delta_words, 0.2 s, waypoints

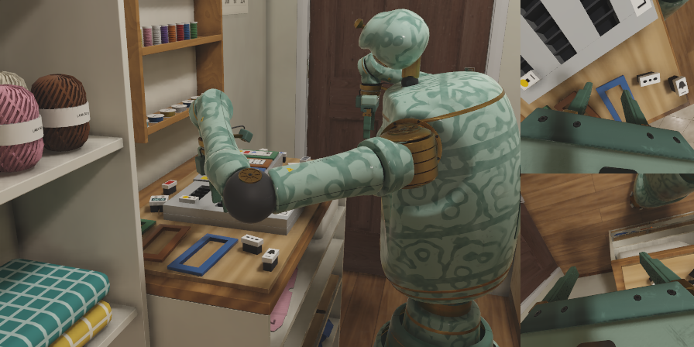R 354 415 1724, 1 100 0, -30 0 -96, 110. L -86 432 1126, 8 100 5, 46 0 -89, 53. Base. Camera 532, 0 31 95, 100 0 0

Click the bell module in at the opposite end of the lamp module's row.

R right 0 tipaway 0 L right 38 down 2 near 53 tipaway 1 cw 18 tipright 3 B500500500
